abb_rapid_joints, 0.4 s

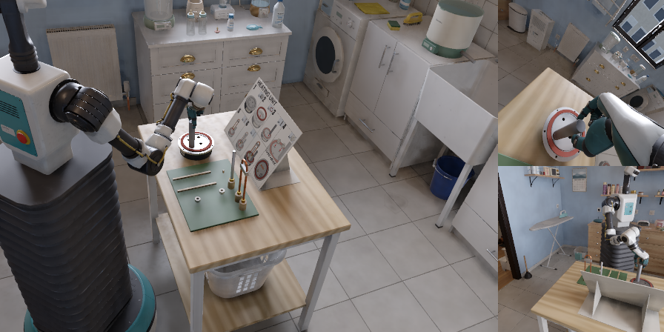R joints 26 7 99 32 -96 -34, 529 -196 172, 0 0 -100, 72 69 0, 16, tips 13 25 124, 17 68 126, 7 45 70, -10 41 62, -22 41 56. Torso joints 428. Base. Camera -731 -965 1233, 70 28 -65, 44 -89 9
MoveAbsJ [26.3,7.2,99.0,32.0,-95.5,-33.9], vmax, fine, tool0;
g_MoveTo 16.0;
Set_thumb [12.9,25.3,124.1];
Set_index [16.9,67.8,125.5];
Set_middle [6.6,44.8,69.5];
Set_ring [-9.5,41.3,62.4];
Set_little [-21.8,40.5,56.2];
Set_torso [428.5];
Set_base [0.0,0.0,0.0];

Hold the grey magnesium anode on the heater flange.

g_MoveTo 1.7;
Set_thumb [0.7,35.9,124.2];
Set_index [28.7,56.8,125.1];
Set_middle [6.6,44.7,68.8];
Set_ring [-9.5,41.3,62.0];
Set_little [-21.4,40.6,55.4];
